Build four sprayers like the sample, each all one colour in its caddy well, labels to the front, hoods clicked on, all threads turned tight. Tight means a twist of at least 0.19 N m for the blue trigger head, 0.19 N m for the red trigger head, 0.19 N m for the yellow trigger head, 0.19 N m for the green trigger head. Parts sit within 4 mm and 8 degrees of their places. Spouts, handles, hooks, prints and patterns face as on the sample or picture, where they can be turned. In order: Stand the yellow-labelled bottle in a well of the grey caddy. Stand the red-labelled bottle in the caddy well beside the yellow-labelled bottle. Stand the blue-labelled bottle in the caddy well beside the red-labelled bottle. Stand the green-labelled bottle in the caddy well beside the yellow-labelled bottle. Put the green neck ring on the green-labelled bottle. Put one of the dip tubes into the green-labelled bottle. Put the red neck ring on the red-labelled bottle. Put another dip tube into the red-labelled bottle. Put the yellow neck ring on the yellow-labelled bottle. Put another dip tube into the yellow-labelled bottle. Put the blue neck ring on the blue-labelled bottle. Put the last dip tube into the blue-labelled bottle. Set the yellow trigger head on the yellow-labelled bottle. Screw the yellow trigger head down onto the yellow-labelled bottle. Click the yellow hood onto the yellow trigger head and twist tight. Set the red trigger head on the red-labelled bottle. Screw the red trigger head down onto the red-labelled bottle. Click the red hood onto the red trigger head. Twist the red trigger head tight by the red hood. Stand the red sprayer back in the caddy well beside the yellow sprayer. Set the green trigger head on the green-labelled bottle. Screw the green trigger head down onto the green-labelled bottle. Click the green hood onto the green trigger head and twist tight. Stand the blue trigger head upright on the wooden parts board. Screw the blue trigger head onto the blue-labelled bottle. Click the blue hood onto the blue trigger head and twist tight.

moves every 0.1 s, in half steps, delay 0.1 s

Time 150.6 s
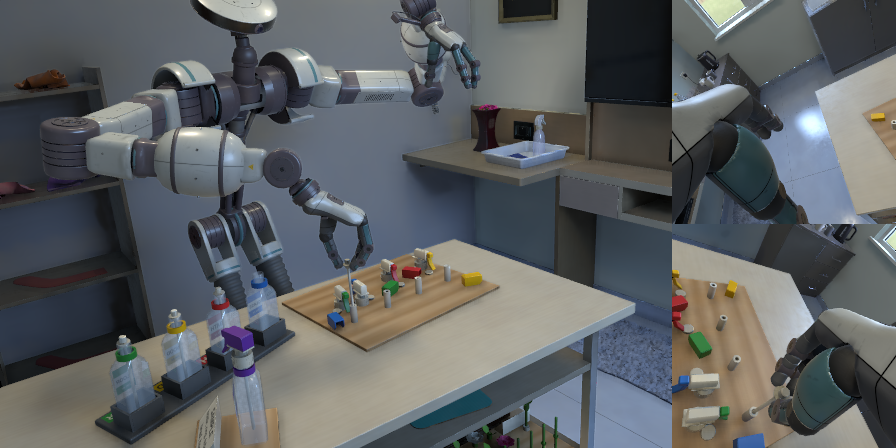C518 R492622565501600501599499486015t522537653i533572654m509571654e354548569 L572546692500600500433500574119t521514652i530370654m506370654e570559803

R500496500
R500474500
R500446500e494474502
R500416500e494464502
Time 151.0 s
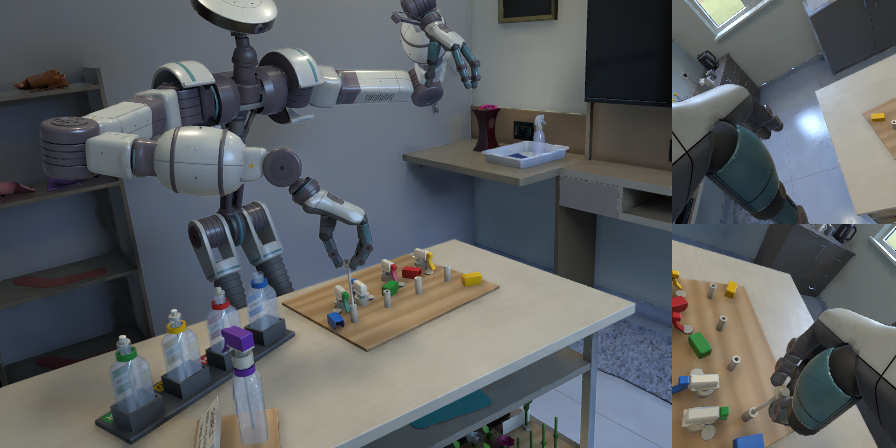C518 R492621565501600501599499486014t522537653i534572654m509571654e354547569 L572546692500600500433500574119t521514652i530370654m506370654e570559803

R496396500500502500500e488462504
R476394495500506500500e474466507
R452394489500510500500e452468515
R418410480502516502500t500505499m500497499e421476526
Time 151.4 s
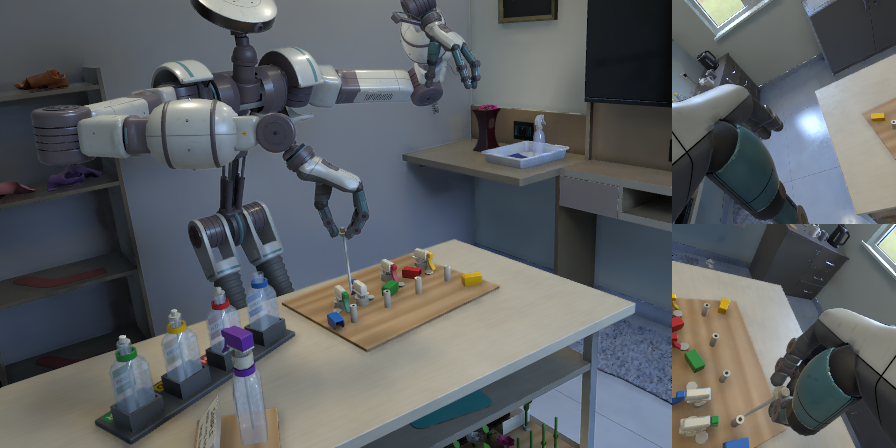C518 R490601565501600500599499484014t522537653i534572654m509571654e350540570 L572546692500600500433500574119t521514652i530370654m506370654e570558803

R395420473502522500500i500497500e403482538
R377442471500524500500t500506499
R373460473500526502500
R381474473502524502500i499497499m500497499
